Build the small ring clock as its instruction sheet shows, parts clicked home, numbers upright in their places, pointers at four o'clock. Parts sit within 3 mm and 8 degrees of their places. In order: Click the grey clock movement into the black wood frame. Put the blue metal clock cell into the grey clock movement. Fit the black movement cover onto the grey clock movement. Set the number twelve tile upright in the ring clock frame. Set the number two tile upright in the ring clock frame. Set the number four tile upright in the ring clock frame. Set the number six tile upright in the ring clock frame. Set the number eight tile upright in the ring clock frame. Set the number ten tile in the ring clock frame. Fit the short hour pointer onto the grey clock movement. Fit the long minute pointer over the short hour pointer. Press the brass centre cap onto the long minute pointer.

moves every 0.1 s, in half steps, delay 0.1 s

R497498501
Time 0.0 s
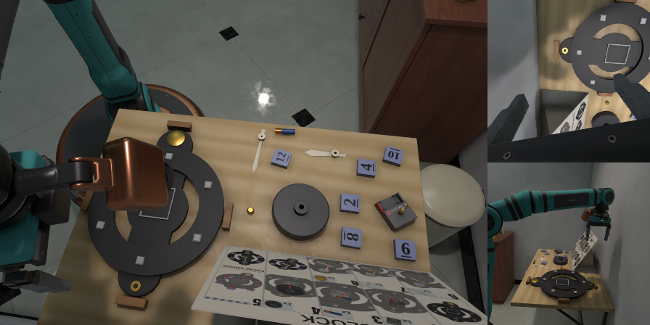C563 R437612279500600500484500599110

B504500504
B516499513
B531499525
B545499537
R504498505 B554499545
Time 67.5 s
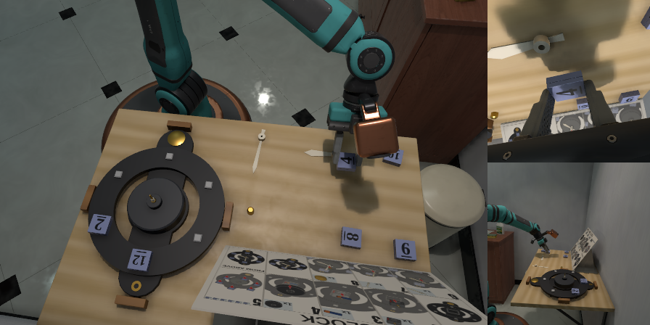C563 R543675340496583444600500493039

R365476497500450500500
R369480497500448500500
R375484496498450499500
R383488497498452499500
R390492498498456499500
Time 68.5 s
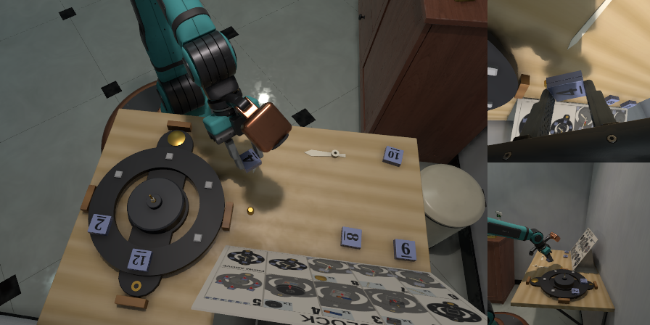C563 R492670338534583455580500560039

R402498497499460502500
R402500497499460502500
R402500497501460503500
R401500496502460501500
R398500497502458501500
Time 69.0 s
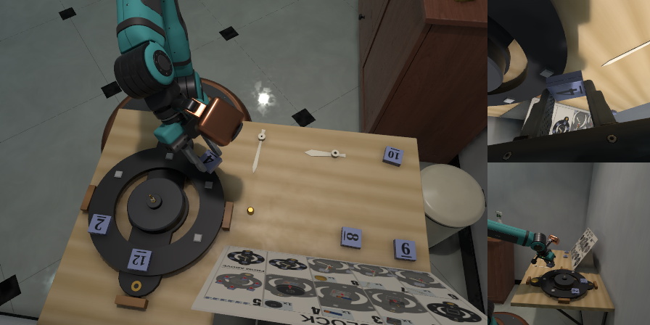C563 R470670338546582467558500582039

R391502497502456501500
R383502497502454504500
R372502497502454504500
R363502496502456504500
R362506497503466502500
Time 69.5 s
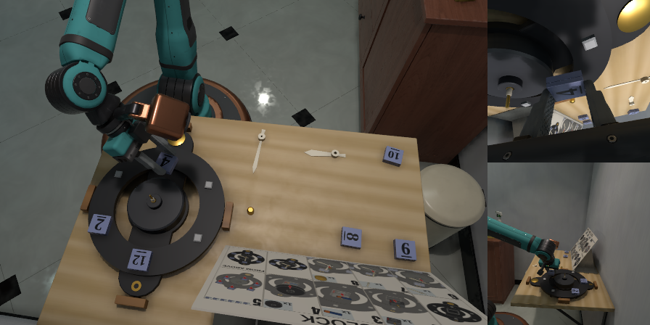C563 R445670337554582483528501596039

R372510497503476502500
R400518498503486502500
R430524498
R462520500
hold
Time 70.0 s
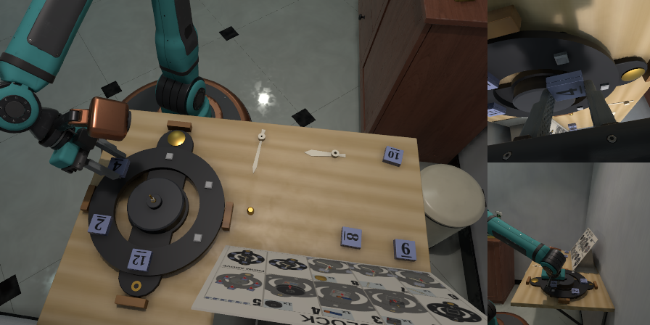C563 R422673336556582492513501599039

hold
hold
hold
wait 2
R502500501
hold
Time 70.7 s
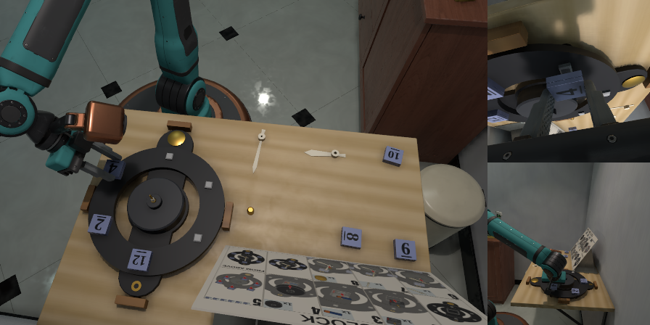C563 R421674336556583492513500599039

hold
hold
R499504502
R499512502501500503500
R499518502
R499522502
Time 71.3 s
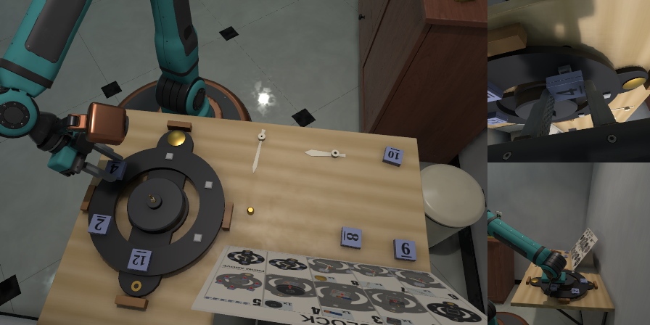C563 R421675336555583493513500599039

R499520502
R500518500
R498516499
R498518499
R500520500
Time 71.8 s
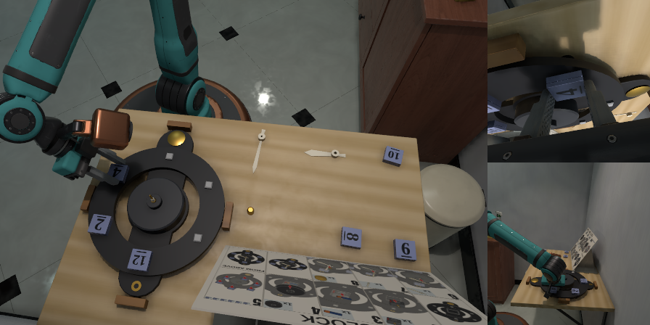C563 R421680336555583493513500599039

R500522500
R500522500
R500520500
R500514500
R500506500
R500500500
R500494500
R500492500
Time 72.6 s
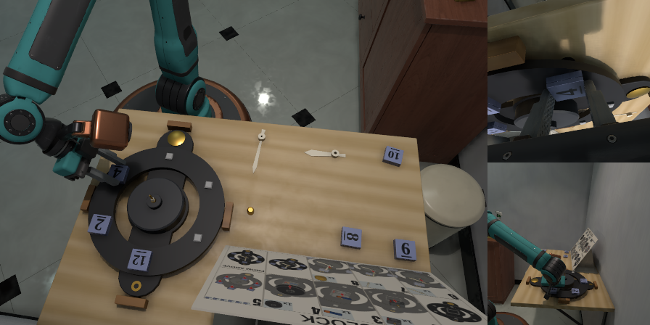C563 R421680336555583493513500599039

hold
hold
hold
R499496502500502500519
R499494502
